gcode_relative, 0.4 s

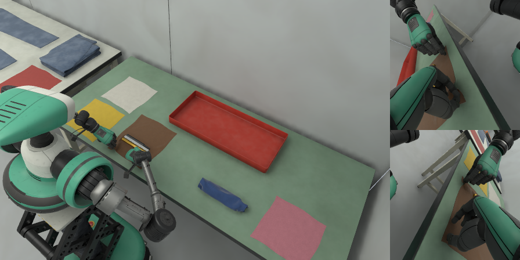R 352 -94 15, 28 1 -96, 5 100 3, 12, tips 12 26 124, 15 63 125, 6 43 74, -10 40 66, -21 39 60. L 353 92 11, 25 -3 -97, -4 100 -4, 0, tips 14 -42 119, 18 -50 120, 7 -44 69, -10 -40 61, -21 -39 56. Base. Camera -197 -805 1274, 55 36 -76, 58 -82 3

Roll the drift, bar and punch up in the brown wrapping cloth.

T1 G91 G1 X0.0 Y5.7 Z0.9 A0.0 B0.0 C0.0 S0.0
T1 M100 (thumb) -0.2 2.2 0.2
T1 M100 (index) 0.2 -5.5 -0.1
T2 G91 G1 X-0.1 Y-6.0 Z0.8
T2 M100 (thumb) 0.1 -4.0 -0.9
T2 M100 (index) 1.0 3.6 -1.0
T2 M100 (middle) 0.1 -0.2 -3.7
T2 M100 (ring) 0.1 0.1 -1.8
T2 M100 (little) -0.4 -0.6 -2.6
